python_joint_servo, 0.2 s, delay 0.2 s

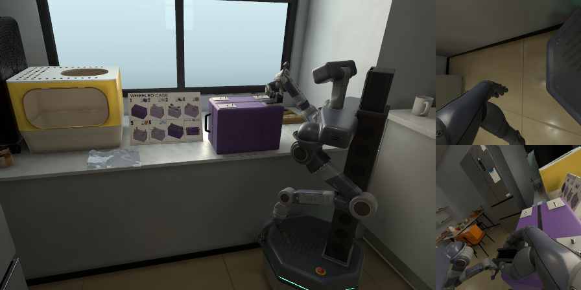R joints 56 82 -40 87 142 -92 35, 357 -151 982, -63 67 -39, 71 70 4, 27, tips 15 25 124, 24 67 125, 6 67 125, -10 42 56, -22 41 51. L joints -13 -57 17 129 0 -63 -1, 127 305 428, -44 26 -86, -90 -4 44, 96, tips 15 12 123, 21 -106 124, 4 -106 125, -13 -107 122, -28 -104 102. Torso joints 253. Base. Camera -166 1372 1392, 46 -79 -41, -86 -51 3
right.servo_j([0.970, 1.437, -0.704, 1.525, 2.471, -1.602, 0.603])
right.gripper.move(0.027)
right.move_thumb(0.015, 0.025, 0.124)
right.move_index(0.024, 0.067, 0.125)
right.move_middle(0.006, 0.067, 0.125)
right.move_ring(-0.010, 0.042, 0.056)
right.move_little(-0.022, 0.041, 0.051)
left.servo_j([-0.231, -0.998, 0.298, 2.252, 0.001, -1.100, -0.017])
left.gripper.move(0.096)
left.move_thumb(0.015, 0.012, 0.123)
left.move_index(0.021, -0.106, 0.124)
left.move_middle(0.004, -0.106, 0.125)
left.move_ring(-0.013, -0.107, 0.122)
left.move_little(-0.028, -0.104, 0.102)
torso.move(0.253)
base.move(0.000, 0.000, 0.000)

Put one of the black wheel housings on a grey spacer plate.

right.servo_j([0.973, 1.421, -0.709, 1.535, 2.462, -1.602, 0.596])
right.gripper.move(0.013)
right.move_thumb(0.018, 0.053, 0.115)
right.move_index(0.022, 0.053, 0.121)
right.move_middle(0.006, 0.054, 0.120)
right.move_little(-0.021, 0.041, 0.051)
